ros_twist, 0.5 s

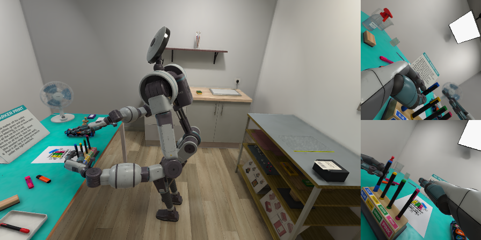R 596 219 102, 34 30 -89, 72 52 46, 36, tips 73 128 92, 38 178 119, 6 189 126. L 533 428 120, 51 -86 1, -86 -51 -5, 7, tips 22 -42 154, 33 -70 155, 9 -69 155. Base. Camera -258 1206 810, 15 -90 -42, -98 -19 5

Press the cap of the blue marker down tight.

right_twist: {linear: {x: -0.004, y: 0.033, z: -0.002}, angular: {x: 0.00, y: 0.00, z: 0.00}}
right_gripper: {position: 0.035}
right_thumb: {thumb_x: 0.000, thumb_y: 0.000, thumb_z: 0.000}
right_index: {index_x: 0.000, index_y: 0.000, index_z: 0.000}
right_middle: {middle_x: 0.000, middle_y: 0.000, middle_z: 0.000}
left_twist: {linear: {x: 0.000, y: 0.000, z: -0.006}, angular: {x: 0.00, y: 0.00, z: 0.00}}
left_gripper: {position: 0.000}
left_thumb: {thumb_x: 0.000, thumb_y: 0.000, thumb_z: 0.000}
left_index: {index_x: 0.000, index_y: 0.000, index_z: 0.000}
left_middle: {middle_x: 0.000, middle_y: 0.000, middle_z: 0.000}
cmd_vel: {linear: {x: 0.000, y: 0.000}, angular: {z: 0.000}}
